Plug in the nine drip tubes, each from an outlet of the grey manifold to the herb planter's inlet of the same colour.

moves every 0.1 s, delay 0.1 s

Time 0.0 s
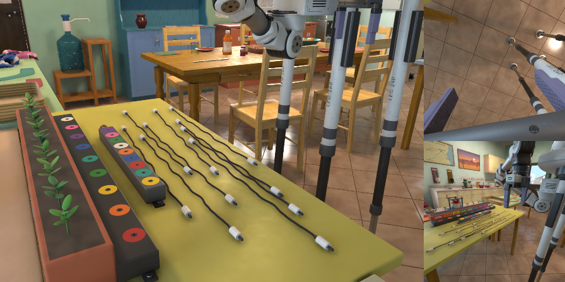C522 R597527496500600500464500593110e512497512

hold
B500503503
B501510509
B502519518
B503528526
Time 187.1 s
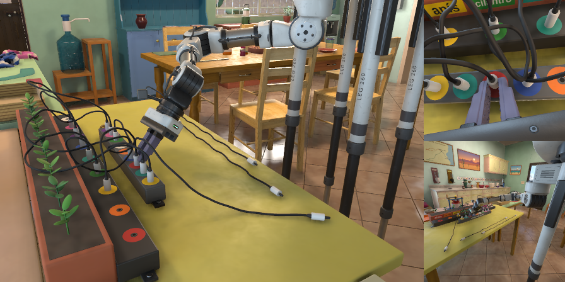C522 R458595448450576459438501578013e490536562

hold
R500500500500500500500
hold
hold
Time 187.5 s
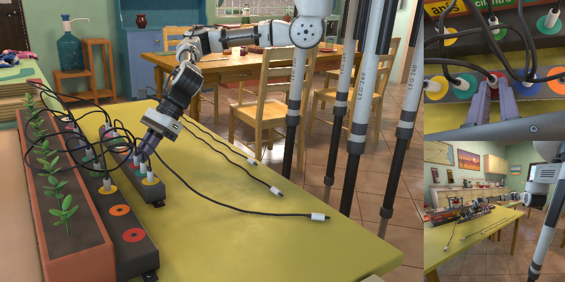C522 R458595448450576459438501578013e490536562

hold
hold
hold
hold
hold
R500500500500500500510
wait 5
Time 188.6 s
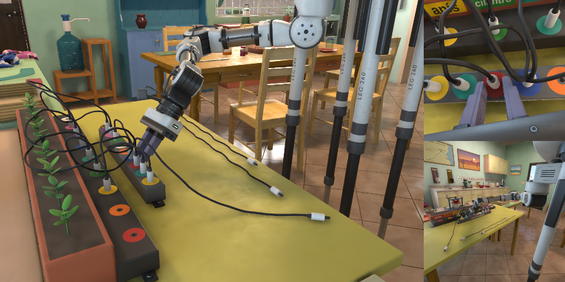C522 R458595448450576459438501578023e490536562

hold
R504496503
R509490507
R520481510500501499500
R534472512501502496500e501484511
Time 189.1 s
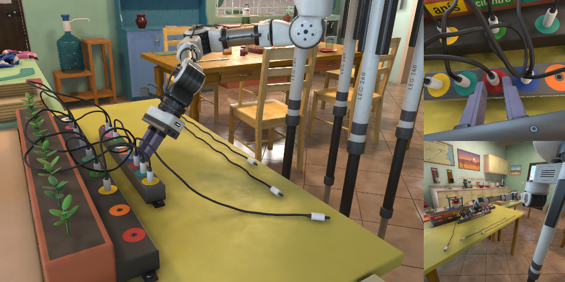C522 R460592450450576460438501578023e490534565

R545472507503505489500e498482498
R550479495505508481500e493485480
R550489484506510475500e492493464
R548495479507511472500e493501457
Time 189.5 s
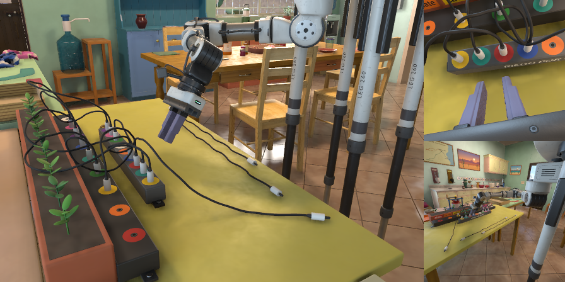C522 R479582451462587467446508584023e488529558

R545497476507512470500e495504455
R545502475507512470500e498512455
R542503473507512471500e500514459
R542505472507512471500e503519459
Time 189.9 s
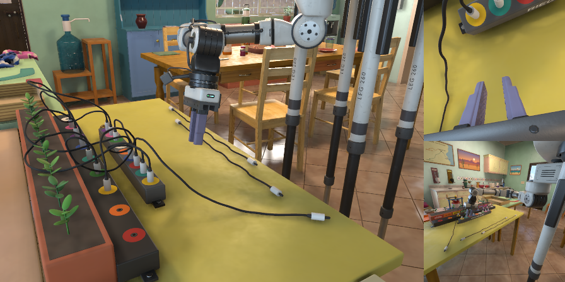C522 R498581441498598481467517593023e487532540

R541506472507512471500e505521463
R541506472506512471500
R540507472506512471500
R540508472507512471500
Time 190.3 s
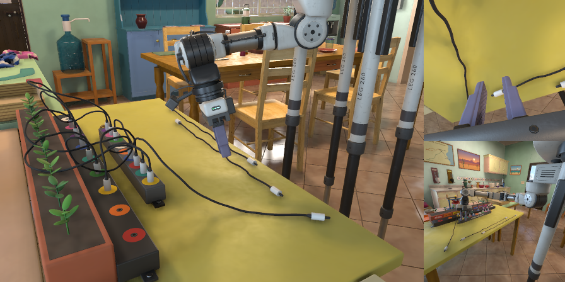C522 R516584430537592488491516598023e490543525

R540510471507512472500e514528474
R541511470506512473500e516529475
R541512470505510477500e517528477
R540513471503507484500e516521477
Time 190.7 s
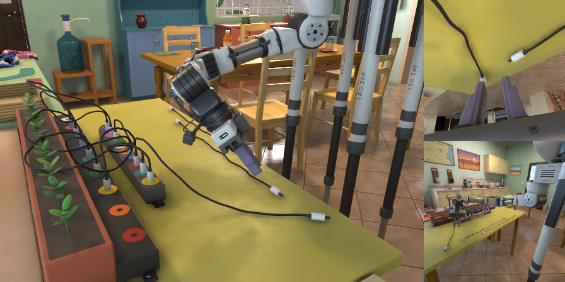C522 R533588418569572488513504599023e497555514

R532510476501504491500e513513481
R521507484
R511504492
hold
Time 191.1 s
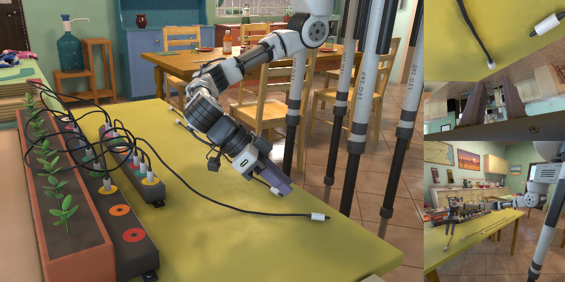C522 R545592409576564486518500598023e501558508

R501500500
hold
hold
R504503499
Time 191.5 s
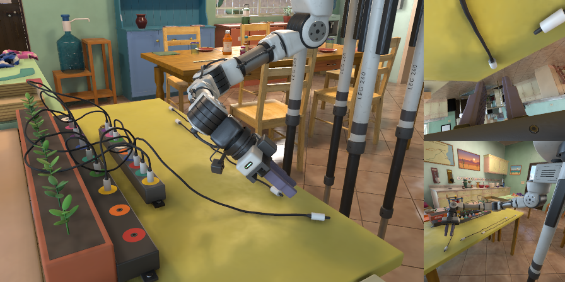C522 R546592409576564486518500598023e501558508

R510507498
R518514496500501500500
R525521494500503500500
R526523495
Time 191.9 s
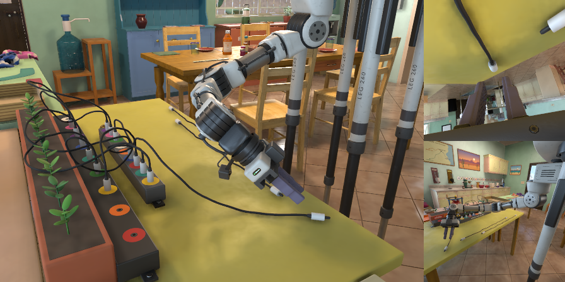C522 R553597407576564485520500598023e503562507

R520521496
R513516497
R507511498
R504506499
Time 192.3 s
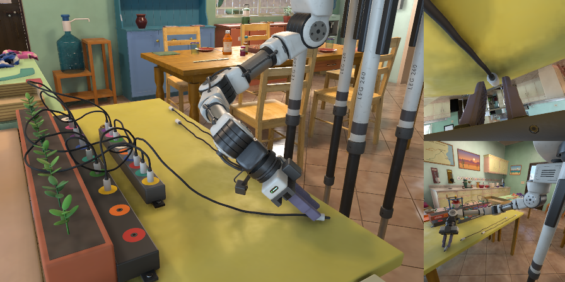C522 R559604406575564484520500598023e506566506

hold
hold
R499500500500500500477
hold
hold
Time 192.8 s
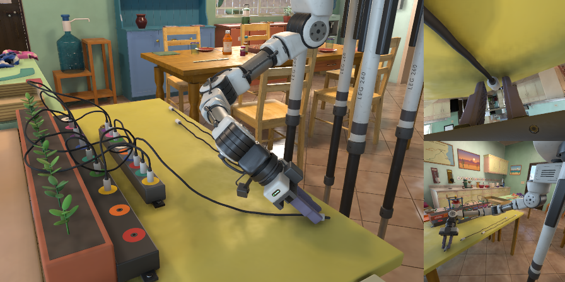C522 R560605406576564484520500598023e506566506

hold
hold
hold
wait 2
R497491501
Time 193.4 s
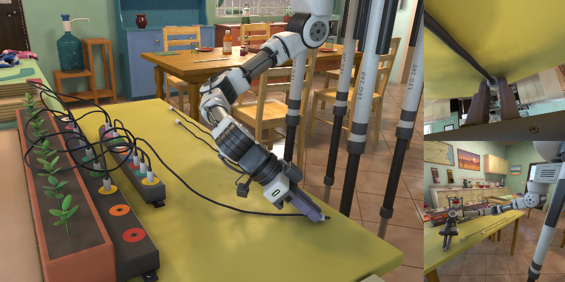C522 R560605406576564484520500598014e506566506

R491481502e492489502
R481466504500499501500e487480503
R473456505499498503500e485473503
R466451505497495509500
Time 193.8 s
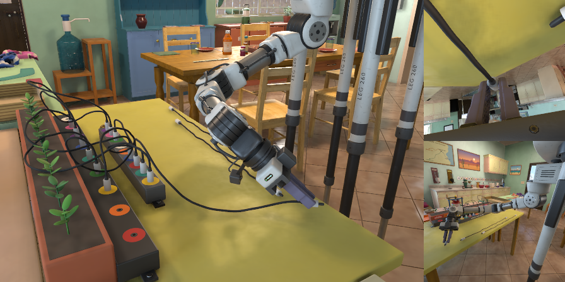C522 R552592407574565485519501598014e502559507

R462452504495492515500
R461456502494490520500
R460460500493488524500
R459463499492487525500e492450496
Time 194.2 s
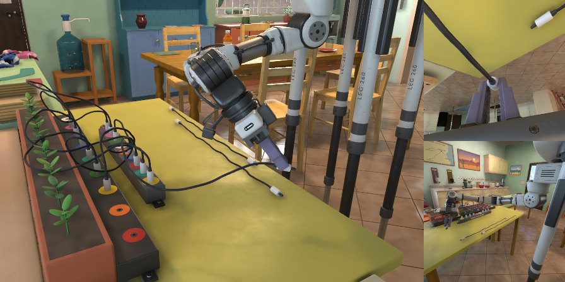C522 R536573408556582487503513599014e497541505

R457466499492487525500
R455469498493488525500
R454471497493488525500
R453474495492488525500
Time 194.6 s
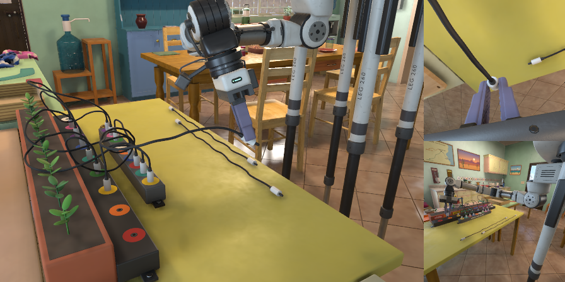C522 R517560407526595484478522595014e495523505

R451478493492488525500e499471505
R451486489492488525500e499478506
R451495485492488525500e500486503
R456510481492488524500e499498503
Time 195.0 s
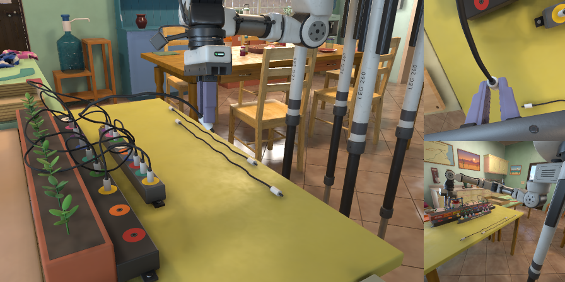C522 R496553402494596474454520586014e495514506

R461524477492488524500e499507500
R468535474492488525500e499513499
R473542473492488525500e500518497
R475545472492489521500e501524494
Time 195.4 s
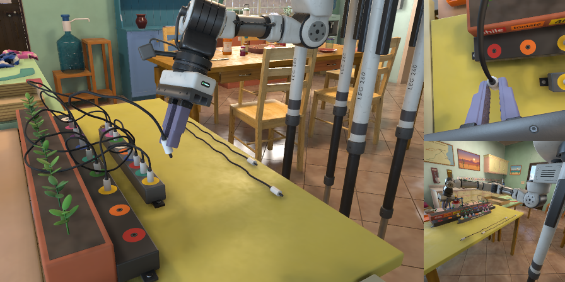C522 R481566392467586460434509574014e495518506

R475546472494492516500
R478541474496495511500
R483536479497497506500
R489525486
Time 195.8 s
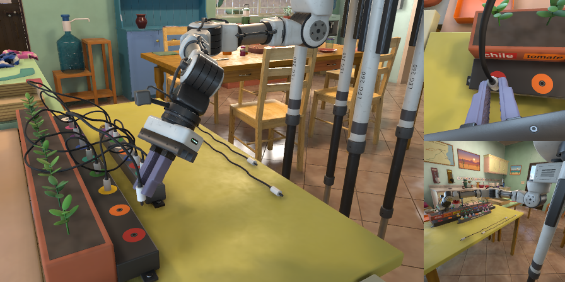C522 R472583381457576452426501568014e497529500

R494516492e505507490
R498508496
hold
hold
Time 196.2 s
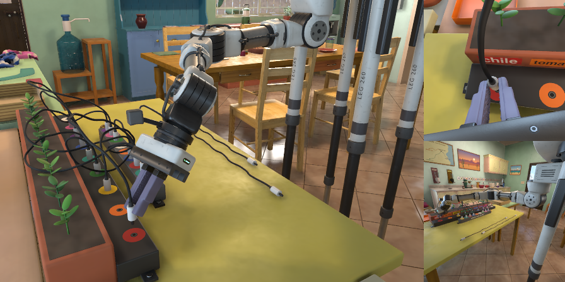C522 R470587379457576451426501568014e499530498

hold
hold
hold
hold
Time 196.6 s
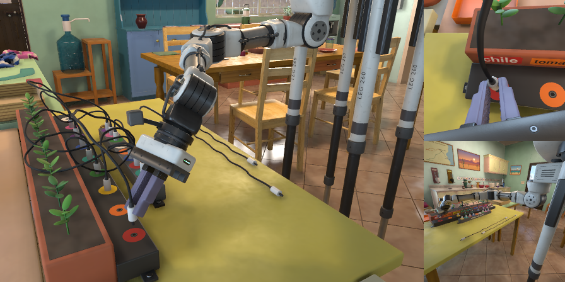C522 R470587379457576451426502568014e499531498

hold
R500504500
R500508500
R500510499500499500500
R499509499
R499509500
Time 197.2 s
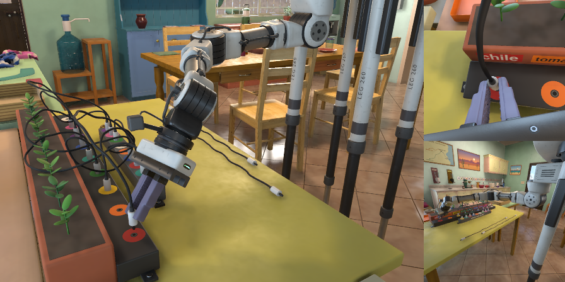C522 R470590379457576451426502567014e499533497

R500508500
R500509500
R500511500
R500516500
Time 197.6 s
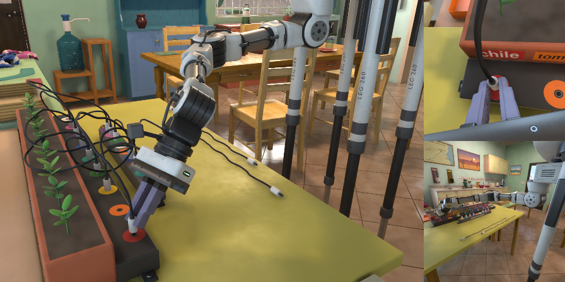C522 R470593379457575450426502567014e499535497

R500521500
R500522500e502506496
R500526500
R499527499
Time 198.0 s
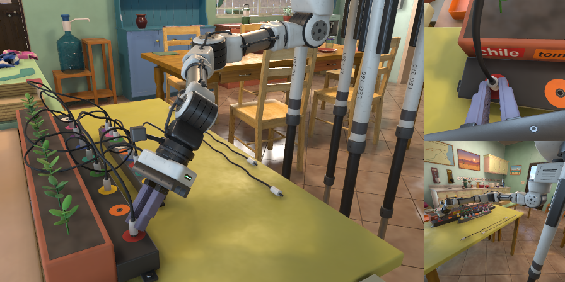C522 R470594379456574449426502567014e499536498

R499524499
R500524500
R500522500
R500510500
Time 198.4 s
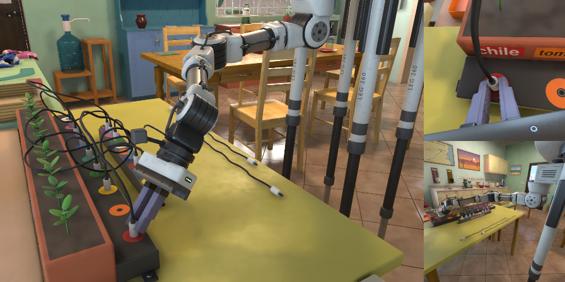C522 R470595379455573449426502567014e499536498

R500499500
R500497500
hold
hold
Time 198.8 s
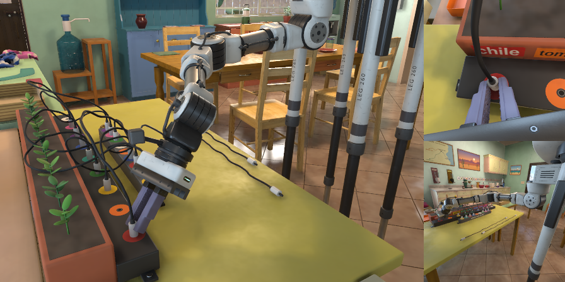C522 R470595379457576451426501567014e499535497

hold
hold
hold
hold
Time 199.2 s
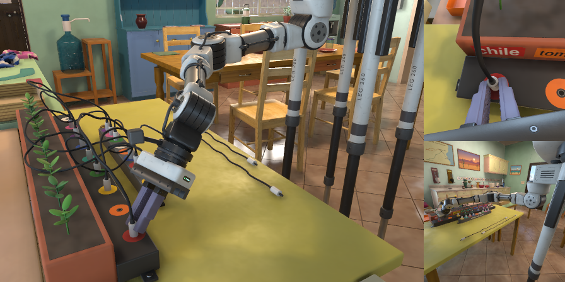C522 R470595379457576451426502567014e499535497

hold
R500499500
hold
hold
hold
R500500500500500500500
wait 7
R500500500500500500510
hold
hold
hold
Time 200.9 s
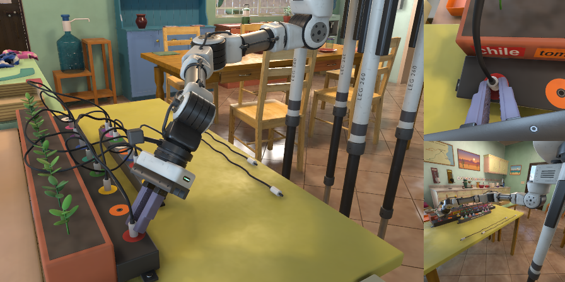C522 R470595379457576451426501567017e500535497

hold
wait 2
R501498502
R503495504
R507489507
